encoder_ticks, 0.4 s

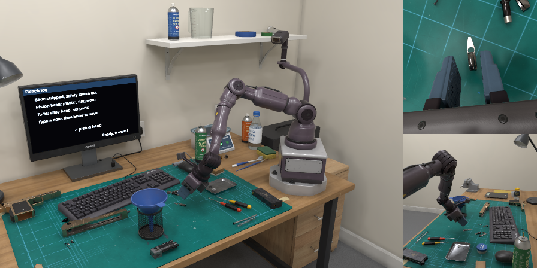R joints -14 67 41 92 -102 59 -55, 426 277 60, 57 -16 -81, -27 -96 0, 26. Camera 164 1433 700, 16 -93 -33, -98 -17 0
1884,2812,2514,3094,892,2720,1426,26

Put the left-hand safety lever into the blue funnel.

1871,2868,2484,3032,872,2695,1426,27
